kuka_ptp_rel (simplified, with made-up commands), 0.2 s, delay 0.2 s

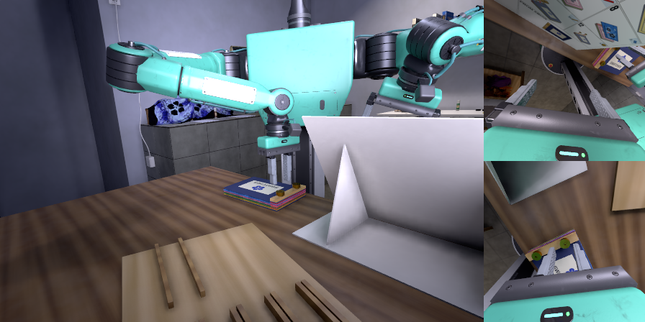R joints 90 21 -112 134 -107 75 72, 318 -43 87, 1 1 -100, 69 -72 0, 36. L joints 100 63 -104 132 117 -80 49, 343 218 206, -40 -23 -89, -20 -92 33, 110. Torso joints 597. Base. Camera 1034 52 312, -94 -27 -23, -26 96 -7

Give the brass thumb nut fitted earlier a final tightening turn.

R: PTP_REL {A1 -0.28, A2 -0.11, A3 -0.72, A4 -0.19, A5 -0.67, A6 -0.43, A7 -2.63}
